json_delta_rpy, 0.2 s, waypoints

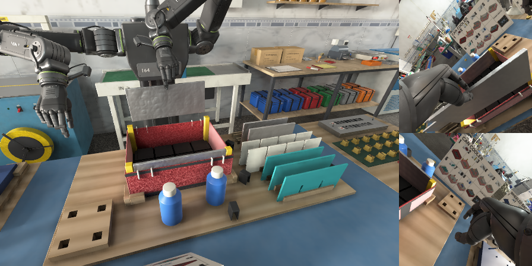R 494 -296 207, 0 0 -100, 100 -1 0, 21, tips 12 16 104, 13 63 105, 5 37 62, -8 34 55, -18 33 50. L 390 -11 273, 2 5 -100, -100 -3 -2, 0, tips 13 -31 104, 14 -46 105, 6 -38 52, -9 -36 47, -17 -32 45. Base. Camera 1034 -86 482, -82 25 -52, 28 96 1

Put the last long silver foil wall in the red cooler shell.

{"right": {"position": {"x": 0.0, "y": -0.2, "z": -0.1}, "rotation": {"roll": -0.4, "pitch": -0.7, "yaw": -0.5}, "thumb": {"thumb_x": 0.1, "thumb_y": 0.0, "thumb_z": 0.0}, "index": {"index_x": 0.0, "index_y": -0.1, "index_z": -0.8}, "middle": {"middle_x": -0.3, "middle_y": 0.3, "middle_z": -0.7}, "ring": {"ring_x": -0.1, "ring_y": 0.2, "ring_z": -0.9}, "little": {"little_x": -0.7, "little_y": 0.0, "little_z": -0.6}}, "left": {"position": {"x": 0.8, "y": 1.3, "z": -10.7}, "rotation": {"roll": 0.2, "pitch": -0.9, "yaw": 1.5}, "thumb": {"thumb_x": 1.8, "thumb_y": -12.8, "thumb_z": -4.4}, "index": {"index_x": 1.9, "index_y": 11.2, "index_z": -4.4}, "middle": {"middle_x": 0.0, "middle_y": 0.0, "middle_z": -0.2}, "ring": {"ring_x": -0.2, "ring_y": -0.3, "ring_z": -0.5}, "little": {"little_x": 0.6, "little_y": 0.0, "little_z": 0.4}}, "base": {"forward": 0.6, "left": 0.1, "turn_left": -0.1}}
